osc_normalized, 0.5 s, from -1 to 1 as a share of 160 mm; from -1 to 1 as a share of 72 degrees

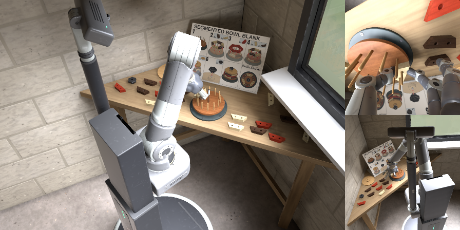R 479 249 65, 39 8 -92, -13 99 4, 22, tips 0 -24 175, 30 94 177, 0 21 177, -30 94 176. Base. Camera -348 -732 1355, 37 55 -75, 79 -61 -6

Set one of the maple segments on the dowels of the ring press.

[-0.002, -0.002, 0.009, 0.000, 0.000, 0.000, 0.67, 0.000, -0.076, 0.019, 0.000, 0.000, 0.000, 0.000, 0.099, 0.028, 0.000, 0.000, 0.000, 0.000, 0.000, 0.000]
